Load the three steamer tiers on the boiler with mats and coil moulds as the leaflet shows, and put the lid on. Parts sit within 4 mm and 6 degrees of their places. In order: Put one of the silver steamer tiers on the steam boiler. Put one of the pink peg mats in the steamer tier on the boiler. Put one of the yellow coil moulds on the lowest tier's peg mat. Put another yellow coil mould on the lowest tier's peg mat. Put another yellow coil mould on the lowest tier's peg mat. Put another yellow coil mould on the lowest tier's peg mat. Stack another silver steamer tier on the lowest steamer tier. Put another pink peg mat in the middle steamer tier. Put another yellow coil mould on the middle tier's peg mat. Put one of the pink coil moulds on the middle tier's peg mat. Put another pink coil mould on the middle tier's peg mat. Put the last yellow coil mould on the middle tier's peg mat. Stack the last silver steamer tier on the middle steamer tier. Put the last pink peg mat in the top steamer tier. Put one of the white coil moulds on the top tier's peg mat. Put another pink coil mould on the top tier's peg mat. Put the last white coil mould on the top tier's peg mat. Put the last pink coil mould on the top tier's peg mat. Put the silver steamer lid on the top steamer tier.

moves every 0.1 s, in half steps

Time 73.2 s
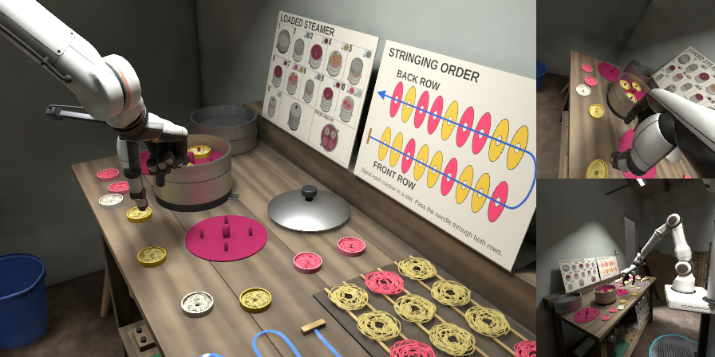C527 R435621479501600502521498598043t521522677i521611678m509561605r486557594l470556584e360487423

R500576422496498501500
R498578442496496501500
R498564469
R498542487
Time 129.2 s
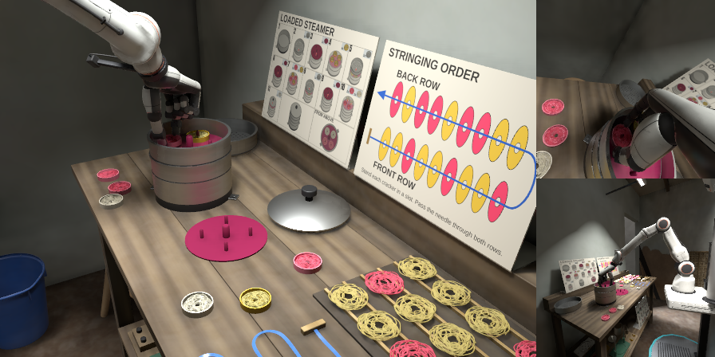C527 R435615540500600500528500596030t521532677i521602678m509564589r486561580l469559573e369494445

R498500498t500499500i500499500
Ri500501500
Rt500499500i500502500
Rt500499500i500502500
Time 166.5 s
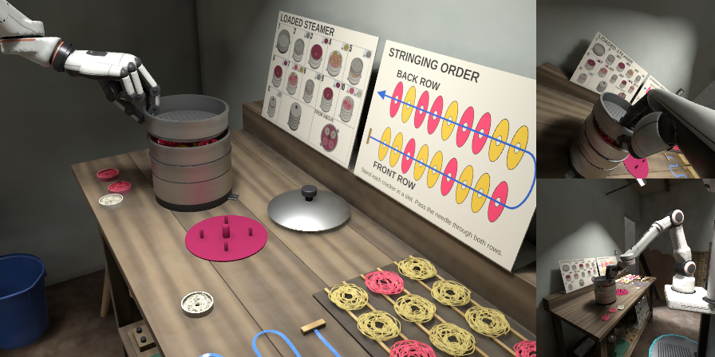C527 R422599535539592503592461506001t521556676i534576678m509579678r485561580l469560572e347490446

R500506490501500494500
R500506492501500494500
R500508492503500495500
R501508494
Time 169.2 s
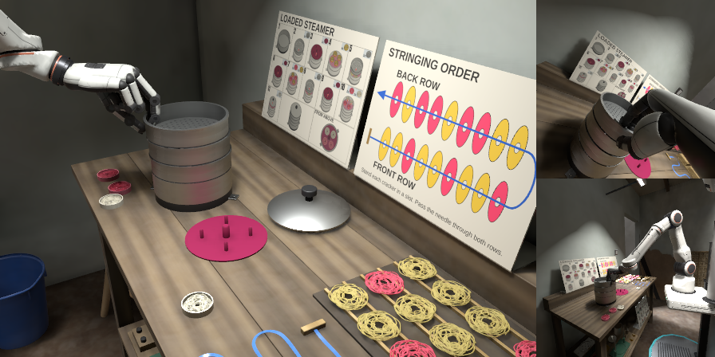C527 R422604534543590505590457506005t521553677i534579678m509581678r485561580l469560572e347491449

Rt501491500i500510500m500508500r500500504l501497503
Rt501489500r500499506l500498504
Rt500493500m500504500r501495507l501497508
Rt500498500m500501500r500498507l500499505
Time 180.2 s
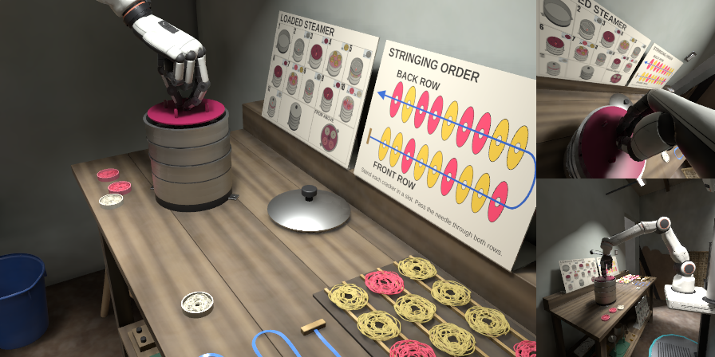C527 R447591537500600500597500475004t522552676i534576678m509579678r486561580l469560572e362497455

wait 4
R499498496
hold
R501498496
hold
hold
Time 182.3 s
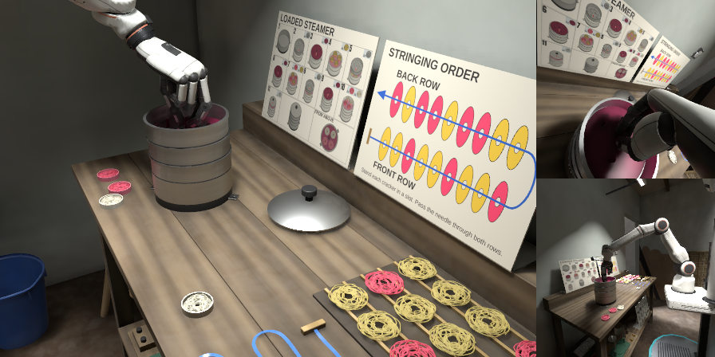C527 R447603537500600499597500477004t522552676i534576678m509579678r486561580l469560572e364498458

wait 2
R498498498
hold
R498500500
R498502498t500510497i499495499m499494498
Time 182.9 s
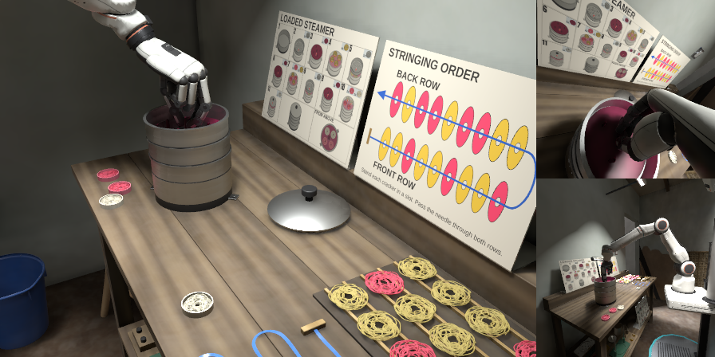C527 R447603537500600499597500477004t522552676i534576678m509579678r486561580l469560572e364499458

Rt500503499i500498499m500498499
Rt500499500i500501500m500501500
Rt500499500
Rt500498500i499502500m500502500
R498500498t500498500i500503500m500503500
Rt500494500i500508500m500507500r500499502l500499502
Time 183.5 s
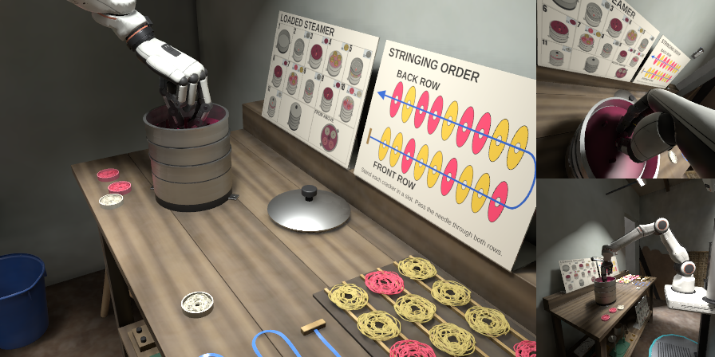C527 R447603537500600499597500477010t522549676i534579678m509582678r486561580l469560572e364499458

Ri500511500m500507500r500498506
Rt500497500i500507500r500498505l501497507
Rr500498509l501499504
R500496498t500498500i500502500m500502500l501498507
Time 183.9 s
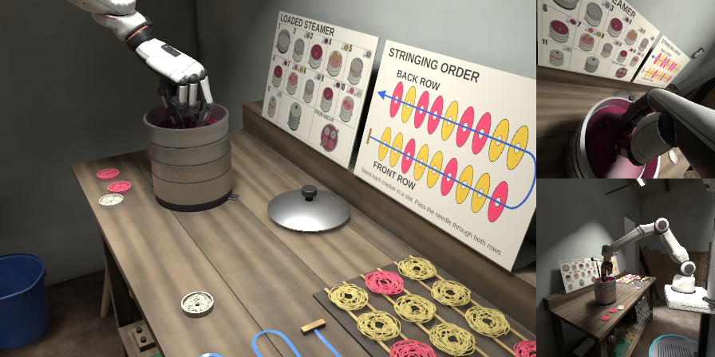C527 R447604537500600499597500477023t522545677i534589678m509589678r486558587l469557578e364499458

R500486498r500499506l501499506
R498474498l501498504
R498458498r500500502l500500502
R498448498l500500501
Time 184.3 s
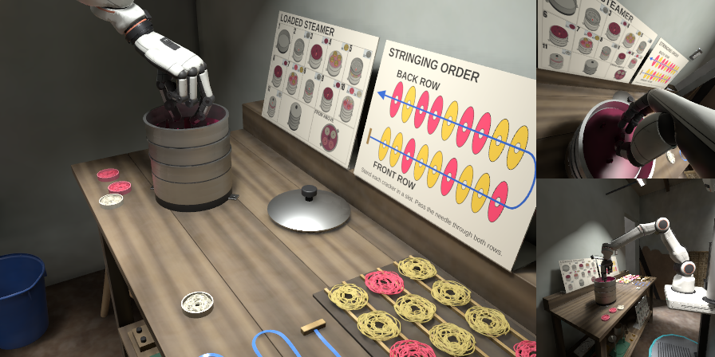C527 R447599537500600500597500477026t521543676i534590678m509590678r486557593l470555584e363498457

R500454498
R501468496
R501484496
hold
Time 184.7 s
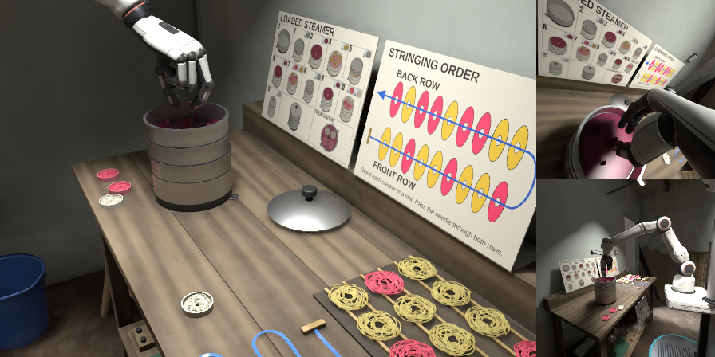C527 R447591537500600500597500477026t521543676i534590678m509590678r486557593l470555584e362496455

hold
hold
R498498498t499494501i499508502m499495497
Rt499476503i497527504m498479479
Rt500459502i495544501m499474455
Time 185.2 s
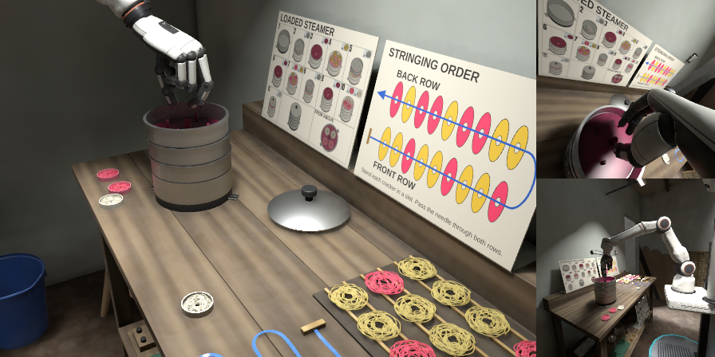C527 R447591537500600499597500477036t521534678i533602681m508581670r486557593l470555584e362496455

Rt501456499i491544497m501480442
Rt501467496i492529494m502494455
Rt500482496i493513496
Rm500501491
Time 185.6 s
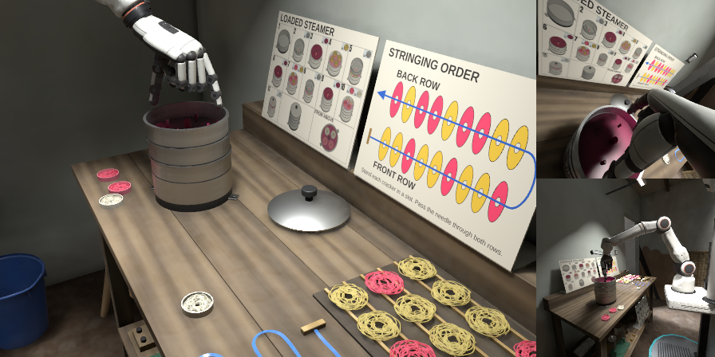C527 R447591537500600499597500477096t521487676i523647676m509562609r486557593l470555584e362496455

Rt500497499i499501500m500500497
hold
hold
R487490495t500508501i500490502
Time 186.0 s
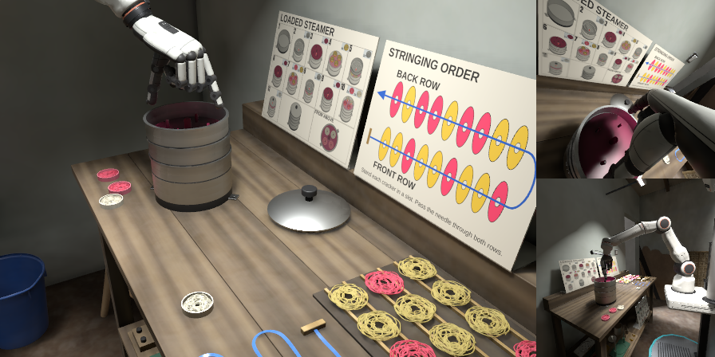C527 R447591537500600499597500477099t521485675i522649676m509562606r486557593l470555584e362496455

R469484490t500514502i499489502
R442480482t500515501i500489501
R421484476500502502500t500512500i500489500
R407488475500504502500t500510500i500489500
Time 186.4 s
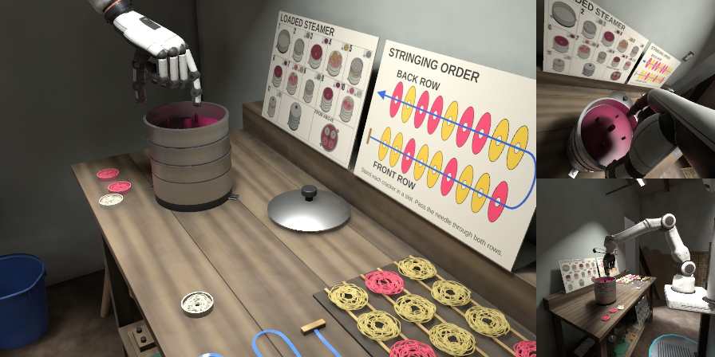C527 R435588534500600500597500477074t521502677i521633678m509562606r486557593l470555584e356492449

R403494474t500512500i500489500
R401502474500504502500t500512500i500489500
R402510472t500510500i500489500
R406522472498502502500t500509500i500490500
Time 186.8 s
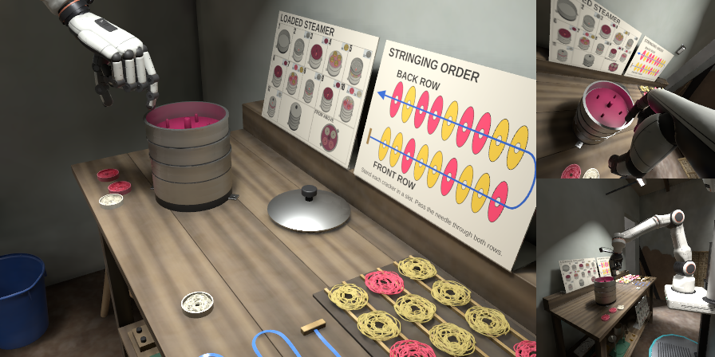C527 R414589529501600501597499474053t521516677i521618678m509562606r486557593l470555584e348488440

R411534476498502502500t500502500i500497500m500500499
R434548482t500499500i500499500m499500500
R460562488499502504500t500502500i500498500m499500500
R479582492t500505499i500494499m500500499r500500499l500500499
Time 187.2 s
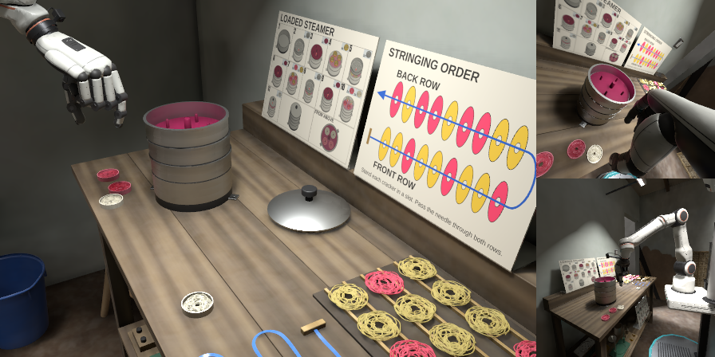C527 R400597525501600500596499473048t521518677i521614678m508562605r486557593l470555584e345487439

R495592497t500501500i500498500m501500500r499500500l500500501
R500598498t500502500i500497500l501500500
R500600498t500500501i500502500m500500501r500500501l501500501
R500598498t500501500i500501500
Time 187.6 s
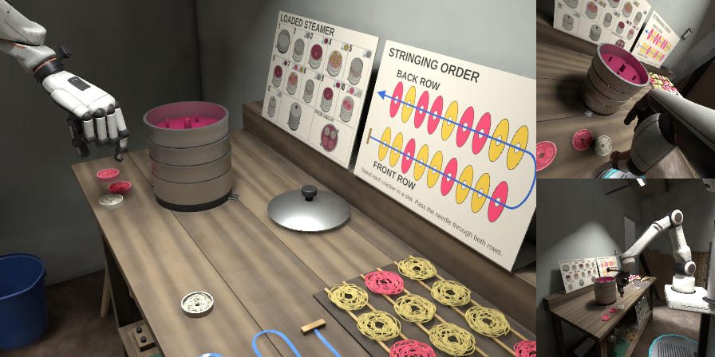C527 R398620524500600499596500473042t521522677i521609678m509562605r486557594l470555584e347491450

R500594498
R500578498
R500556498
R501530496
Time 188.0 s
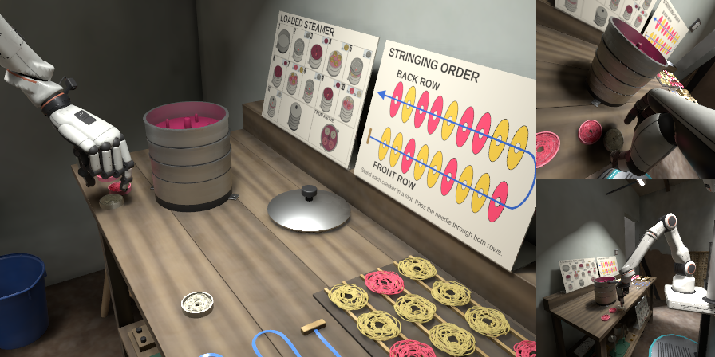C527 R398638524499600499596500473043t522522677i521611678m509562606r486557594l470555585e350497461

hold
hold
hold
hold
hold
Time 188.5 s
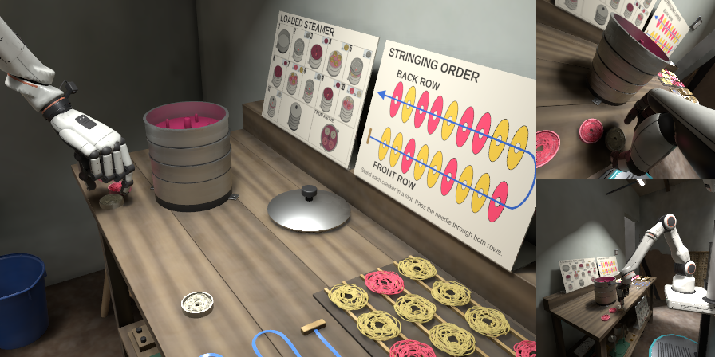C527 R398639524499600500596500473043t522522677i521611678m509562606r486557594l470555585e350497462

R502510498500500498500
R502522498
R502528498
R502526498
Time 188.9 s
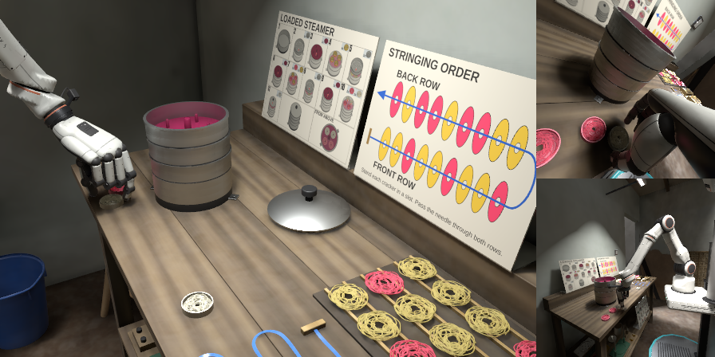C527 R399644524500600499596500473043t522522677i521611678m509562606r486557594l470555585e350499465

R500522498
R500516498
hold
Rt500504500i500497500
Rt500509500i500492500
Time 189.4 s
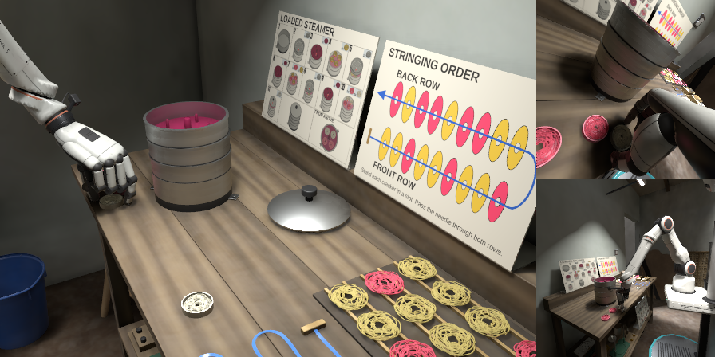C527 R399647525500600500596500473043t521522677i521611678m509562606r486557594l470555585e351501467

Rt500513500i500488500
Rt500507500i500493500
Rt501505499i501495499m500500499r500500499l500500499
Rt501509498i501491498m500500495r500500496l500500496
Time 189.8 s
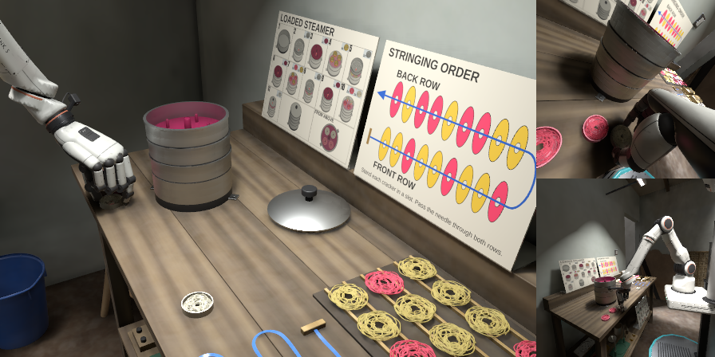C527 R399647525500600500596500473031t521530677i521603678m509562605r486557594l470555585e351501467

Rt501512498i501488498l501500496
Rm500500495r500500496l501501496
Rt501513498i501489498m500500496r500500496l501501496
Ri501489498m500500496r500500496
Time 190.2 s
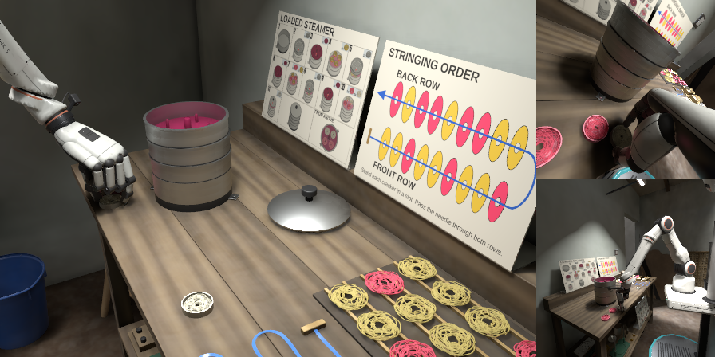C527 R399647525500600500596500473030t521531676i522601678m509562599r486557588l470556579e351501467

Ri501488498m500500496r500501496l500501497
R499498496m500500496r500501496l500501497
R499478496m500500496r500501496l500501497
R500450498t501513498m500500496r499501496l500501497
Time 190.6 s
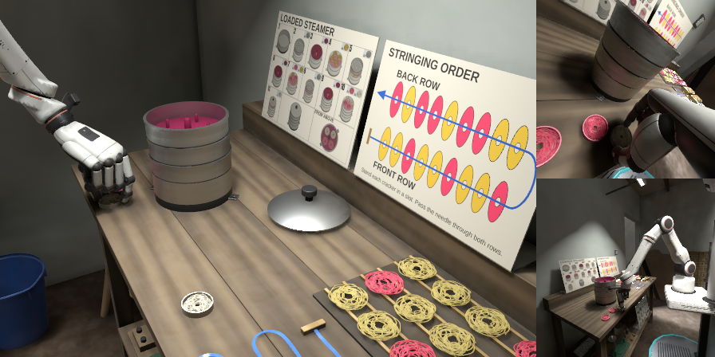C527 R399645524500600500596500473030t521531677i521601678m509562593r486558583l470558575e351500466

R500420498
R501404496m500501497r499502498l500501498
R498396498
R500392498
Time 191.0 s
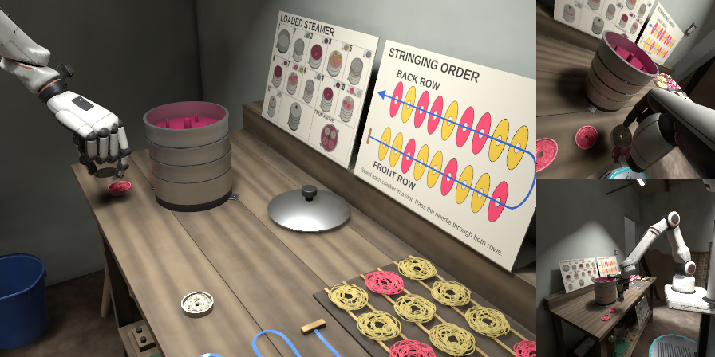C527 R399626525501600500596500473030t522531677i521601678m509563589r486559580l469559573e348493453

R502392498t500513498m500501500r500502499
R510394502
R527400510
R547408520
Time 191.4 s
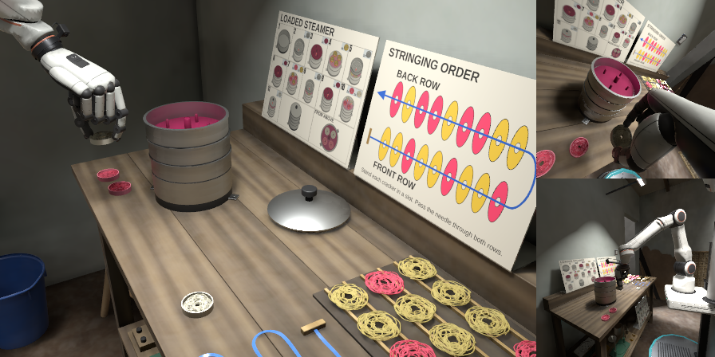C527 R401603526501600500596499473030t521531677i521602678m509564589r486561580l469559572e346488442

R567426530
R580442537
R590460539
R594472540
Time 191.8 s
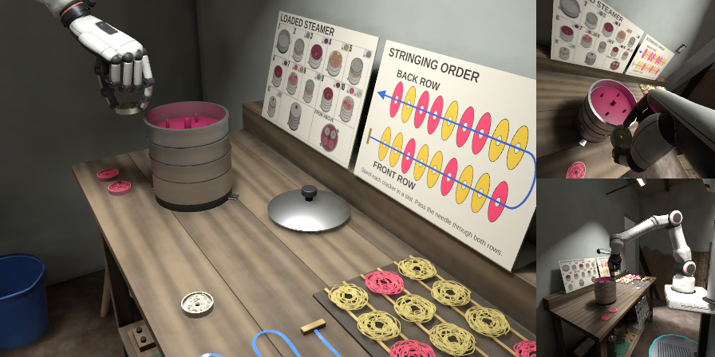C527 R418590534500600499596500473030t521531677i521602678m509564589r486561580l469559572e351490447

R595484542
R595494542502502498500
R597506542
R594514542
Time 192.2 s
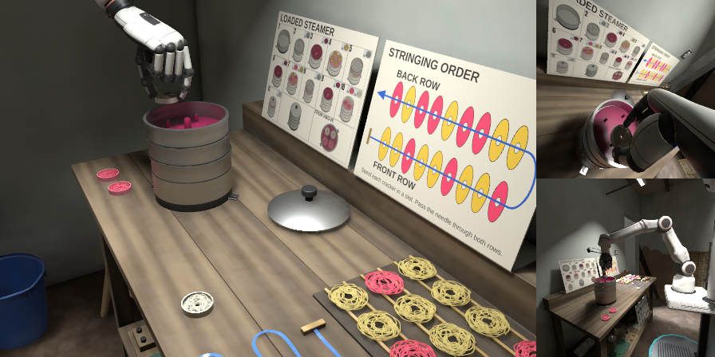C527 R438588544499600499596501472030t521531677i521602678m509564589r486561580l469559572e361498459

R573524531
R551530521
R529534510
R510534502
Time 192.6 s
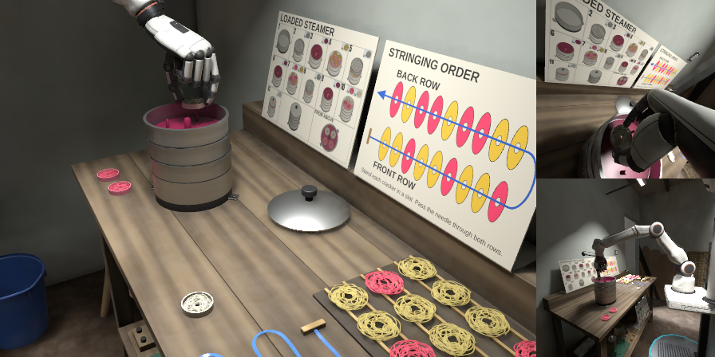C527 R450595549499600499596501472030t521531677i521602678m509564589r486561580l469559572e368505467

R500520498
R500504498
hold
hold
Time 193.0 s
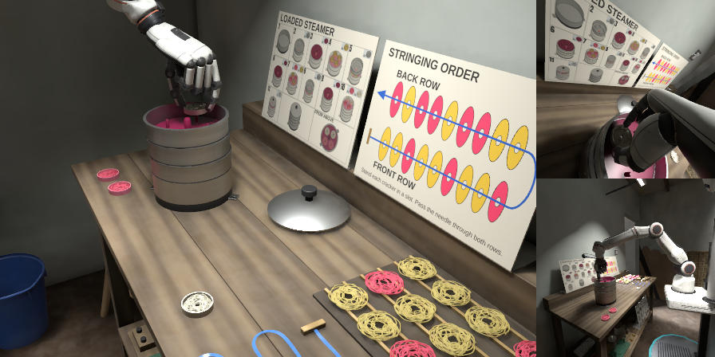C527 R451597550500600500596500472030t521531677i521602678m509564589r486561580l469559572e368506467

hold
R498502498
R500504498
R500506498
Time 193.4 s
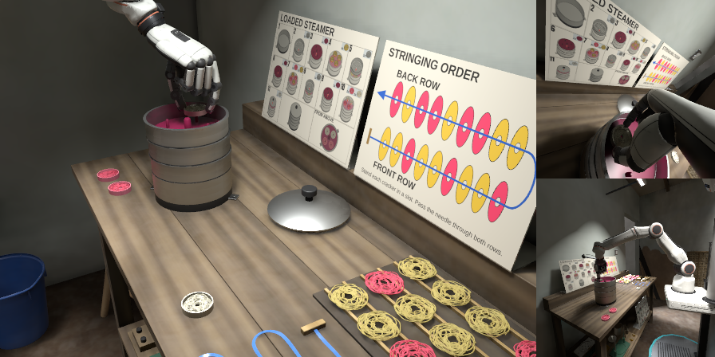C527 R451598550500600500596500472030t521531677i521602678m509564589r486561580l469559572e368506467

R500508498
R498508498
R498508498
R500508498
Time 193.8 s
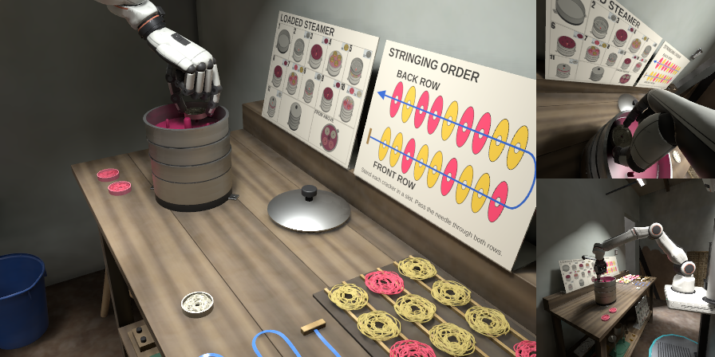C527 R451601550500600500596500472030t521531677i521602678m509564589r486561580l469559572e368506468

R500508498
R501508496
R499508496
R498508498
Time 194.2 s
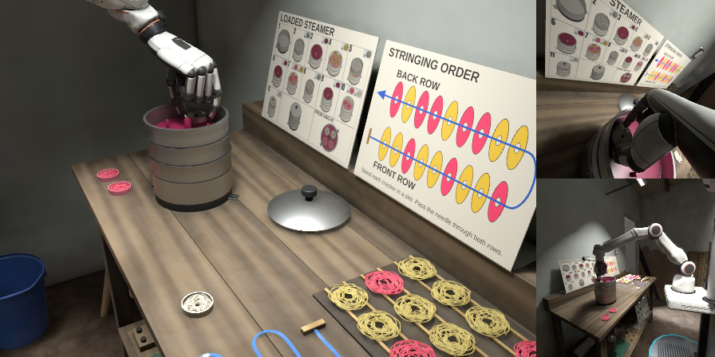C527 R451603550500600500596500472030t521531677i521602678m509564589r486561580l469559572e369507468

R500508498t500510498i501491498
Rt500503500i500497500
Rt500499500i500501500
Rt500499500i500501500
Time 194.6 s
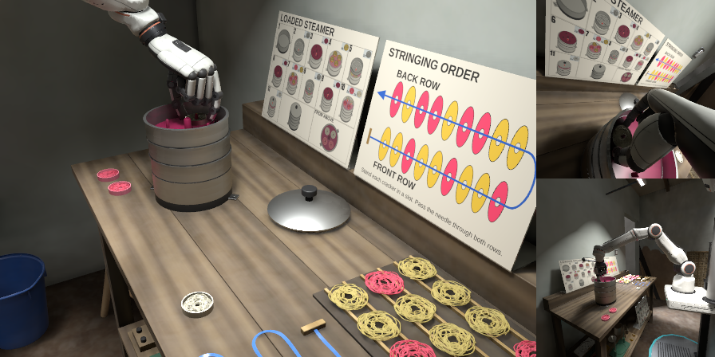C527 R451604550500600500596500472032t521530677i521603678m509564589r486561580l469559572e369507468

Rt500498500i500502500
Rt500498500i500502500
Rt500494500i500505500m500499502r500499502l500499502
Rt500495500i500504500m500499508r500500505l501496504
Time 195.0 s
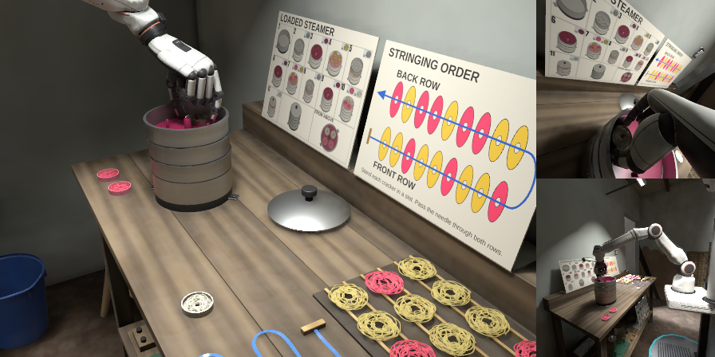C527 R451604550500600500596500472038t521525677i521607678m509563591r486560581l469558573e369507468

Rm500497510r500498505l501498507
Rm500499510r500495506l501499505
Rm500500507r500497506l501500503
Rm500501505r500498505l500500502
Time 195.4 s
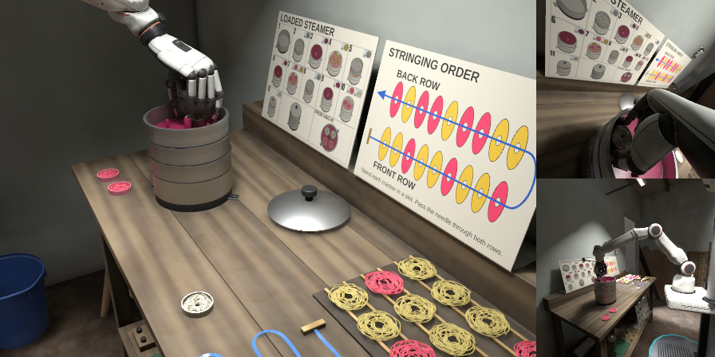C527 R451604550500600500596500472040t521524677i521608678m509562603r486556589l470556580e369507468

Rt500501500l500500502
Rr500500503l500500502
Rm500500501l501500502
R498496498r500501502l501500503
R498480498r500501502
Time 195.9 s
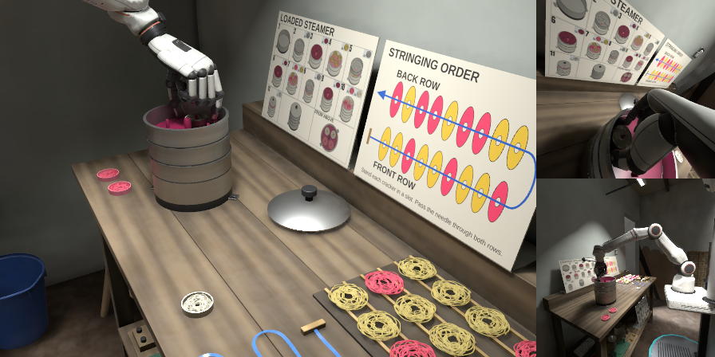C527 R451603550500600500596500472039t521524677i521609678m509562605r486557593l470556583e369507468

R498462498t500498500i500502500
R499450496t500497500
R496452497
R479460494500502500500
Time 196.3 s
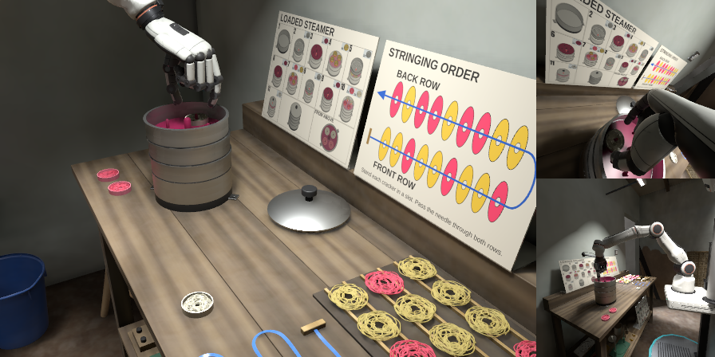C527 R450594550500600500596500472043t521522677i521610678m509562605r486557594l470556584e367505466

R457470491500504500500
R431476488500504500500
R411480484500506500500
R402486482498506500500
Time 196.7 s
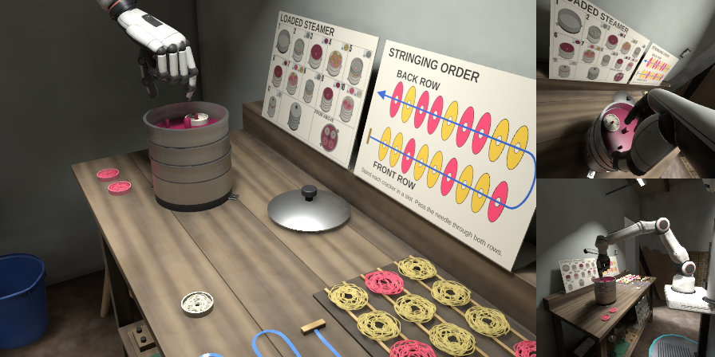C527 R434589547501600501595499468043t521522677i521610678m509562605r486557594l470556584e360499462

R398492481498506502500
R400500481500506502500
R400508481499506504500
R404520482497506504500
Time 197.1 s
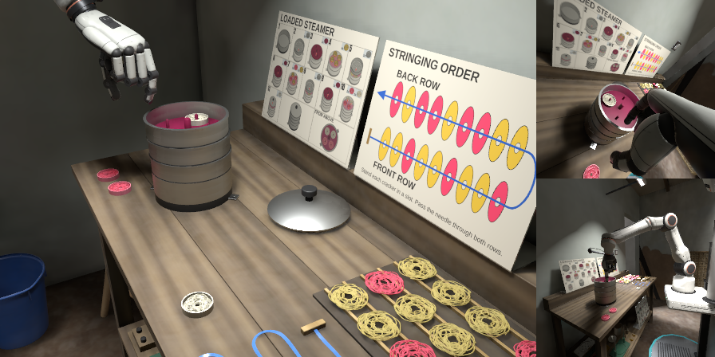C527 R412590543501600501593499464043t521522677i521610678m509562605r486557594l470556584e352494456

R411532484498506502500
R433548486500506502500
R459560492499506504500
R481578494499506504500
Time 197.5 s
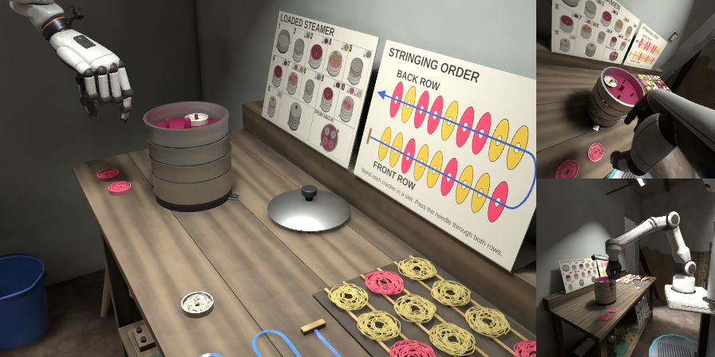C527 R400601541501600500592499460043t521522677i521610678m509562605r486557594l470556584e348494457

R495592497500506502500
R500600498500504502500
R500600498500504502500
R501598496500504500500
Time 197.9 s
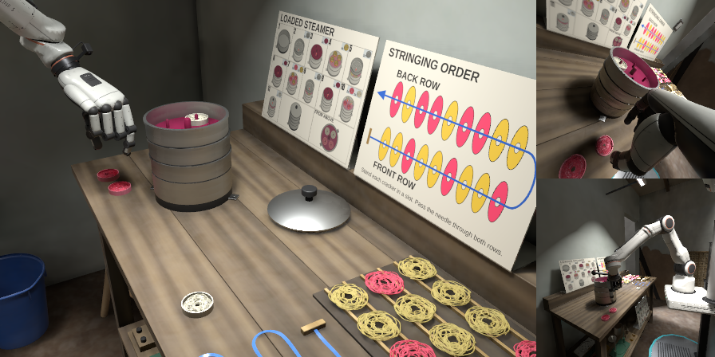C527 R399623541500600499590500456043t521522677i521610678m509562605r486557594l470556584e350500466

R501592496
R500576498
R498554498
R499528496
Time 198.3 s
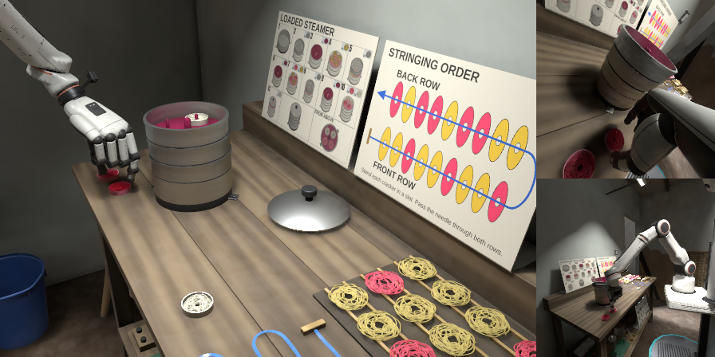C527 R399639541500600499590499456043t521522677i521610678m509562605r486557594l470556584e351507475

R500506498502500500500
R500496498
hold
R500500498
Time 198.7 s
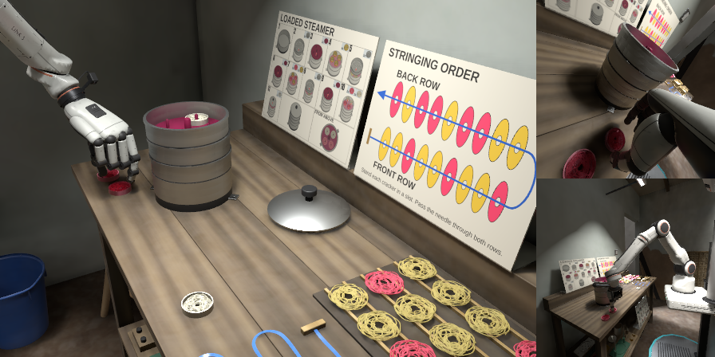C527 R399639541500600499590500456043t521522677i521610678m509562605r486557594l470556584e351507475

R502510498
R503520496502500500500
R502526498
R500526498
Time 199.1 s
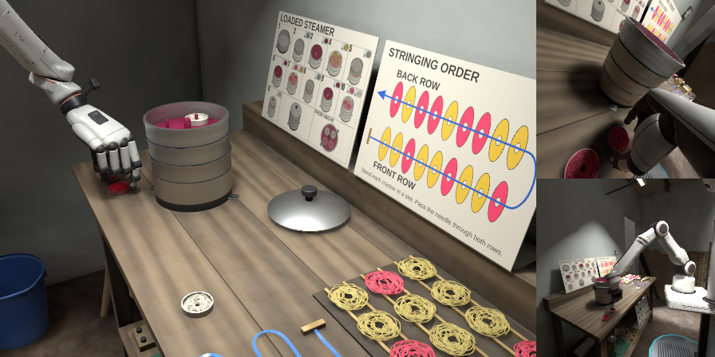C527 R400644541500600500590500456043t521522677i521610678m509562605r486557594l470556584e352509477

R500522498
R500514498
hold
R499500496
Rt500505500i500497500
